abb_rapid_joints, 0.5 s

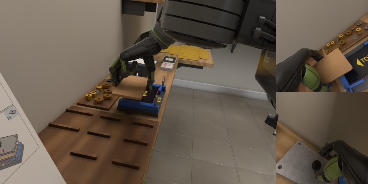R joints 115 81 -125 85 89 -35 9, 527 -530 57, 14 -1 -99, 99 -5 14, 48, tips 15 15 125, 24 78 125, 6 78 126, -10 40 66, -21 39 59. L joints 100 32 -97 120 59 -84 91, 454 64 97, 0 1 -100, -100 1 0, 72, tips 15 -4 125, 24 -91 125, 6 -90 125, -10 -43 56, -22 -42 51. Torso joints 333. Base. Camera 330 717 327, 15 -92 -35, -98 -20 10
T_ROB_R: MoveAbsJ [114.6,80.7,-125.1,84.7,88.8,-35.0,8.6], vmax, fine, tool0;
T_ROB_R: g_MoveTo 47.8;
T_ROB_R: Set_thumb [14.7,15.4,124.7];
T_ROB_R: Set_index [23.8,77.9,125.0];
T_ROB_R: Set_middle [6.5,78.3,125.8];
T_ROB_R: Set_ring [-9.9,40.2,65.9];
T_ROB_R: Set_little [-21.3,38.8,59.5];
T_ROB_L: MoveAbsJ [100.2,32.1,-96.8,120.5,59.4,-84.1,90.7], vmax, fine, tool0;
T_ROB_L: g_MoveTo 71.6;
T_ROB_L: Set_thumb [15.0,-3.9,124.5];
T_ROB_L: Set_index [24.1,-90.6,125.3];
T_ROB_L: Set_middle [6.2,-90.5,125.1];
T_ROB_L: Set_ring [-10.0,-43.2,55.7];
T_ROB_L: Set_little [-21.9,-42.0,50.8];
Set_torso [333.3];
Set_base [0.0,0.0,0.0];

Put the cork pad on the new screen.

T_ROB_R: MoveAbsJ [114.6,80.6,-125.2,84.9,88.3,-34.9,9.1], vmax, fine, tool0;
T_ROB_R: g_MoveTo 48.0;
T_ROB_R: Set_thumb [14.8,15.3,124.7];
T_ROB_R: Set_ring [-10.1,40.1,65.4];
T_ROB_R: Set_little [-21.0,38.8,59.4];
T_ROB_L: MoveAbsJ [97.5,11.6,-96.9,110.4,58.2,-88.3,100.7], vmax, fine, tool0;
T_ROB_L: g_MoveTo 56.7;
T_ROB_L: Set_thumb [15.2,-15.0,124.6];
T_ROB_L: Set_index [23.8,-85.8,125.6];
T_ROB_L: Set_middle [6.2,-84.3,124.8];
T_ROB_L: Set_ring [-10.1,-43.4,55.6];
T_ROB_L: Set_little [-21.2,-41.1,51.5];
Set_base [0.1,0.0,0.0];
